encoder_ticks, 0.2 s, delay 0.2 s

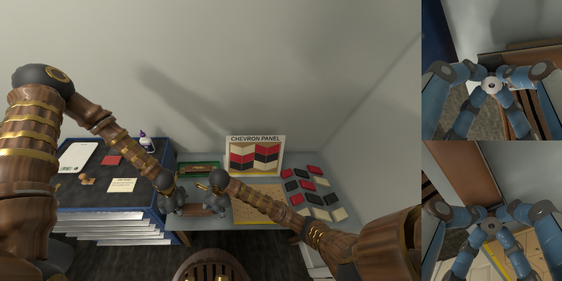R joints 58 31 -109 130 32 -116 141, 394 -52 88, 0 0 -100, 29 -96 0, 23, tips 0 -22 177, 21 0 177, 0 21 177, -21 -1 177. L joints 23 105 -146 135 54 -41 -116, 402 158 89, 0 -1 -100, 56 -83 0, 23, tips 0 21 178, 22 0 178, 0 -22 178, -22 -1 179. Torso joints 441. Base. Camera 117 -4 885, 68 -4 -73, -6 -100 0
2713,2396,809,3529,2414,734,3658,23,0,-22,177,21,0,177,0,21,177,-21,-1,177,2314,3242,381,3579,2663,1584,732,23,0,21,178,22,0,178,0,-22,178,-22,-1,179,441,0,0,2048

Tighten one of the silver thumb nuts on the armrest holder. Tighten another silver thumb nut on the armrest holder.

2700,2424,802,3532,2434,753,3650,25,0,-23,177,23,0,177,0,22,177,-23,-1,177,2342,3226,403,3581,2673,1558,739,25,0,23,178,23,0,179,0,-23,178,-23,-1,179,442,0,0,2048
